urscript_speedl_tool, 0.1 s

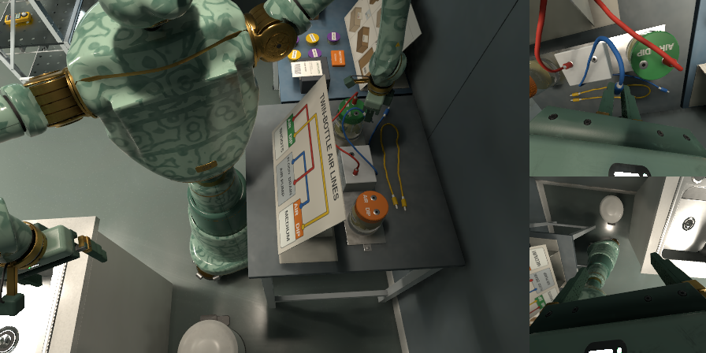R -391 638 154, 0 100 0, -93 0 -36, 110. L 279 898 674, -2 100 -3, 38 4 92, 14. Base. Camera 1959, -4 89 46, 100 5 0

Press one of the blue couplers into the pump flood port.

speedl(in_tool([0.000, 0.000, 0.000, 0.00, 0.00, 0.00]), a=5) # right
rq_move(0) # right
speedl(in_tool([0.013, -0.070, 0.001, -0.05, 0.57, 0.45]), a=5) # left
rq_move(255) # left
set_base([0.000, 0.000, 0.00])
